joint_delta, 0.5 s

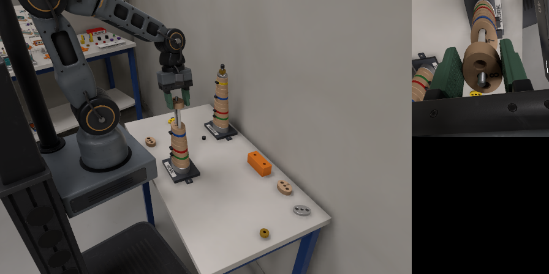R joints 6 -17 140 -14 59 -76, 297 -63 283, -4 -20 -98, -97 22 -1, 43. Torso joints 476. Base. Camera -155 -781 723, 51 65 -56, 79 -62 0

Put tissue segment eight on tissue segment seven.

R347590507291572777498 B500500500
